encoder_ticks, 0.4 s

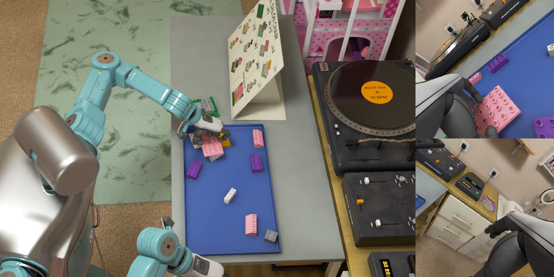R joints 119 37 -74 112 -106 99 -109, 533 -131 249, 0 0 -100, 100 0 0, 96, tips 15 -12 123, 21 106 124, 4 106 125. L joints -36 76 49 130 52 -71 55, 441 452 46, 0 -1 -100, -93 -37 1, 30, tips 16 -16 108, 16 -78 108, 6 -45 63. Torso joints 180. Base. Camera 614 -685 1500, -10 62 -78, 98 18 2
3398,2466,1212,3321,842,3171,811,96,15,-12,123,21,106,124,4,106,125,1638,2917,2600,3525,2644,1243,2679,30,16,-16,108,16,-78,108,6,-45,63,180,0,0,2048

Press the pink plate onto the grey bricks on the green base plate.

3400,2466,1212,3321,843,3173,811,96,15,-12,123,21,106,124,4,106,125,1615,2781,2718,3401,2715,1263,2425,15,16,-21,107,17,-72,107,6,-45,63,179,0,0,2048
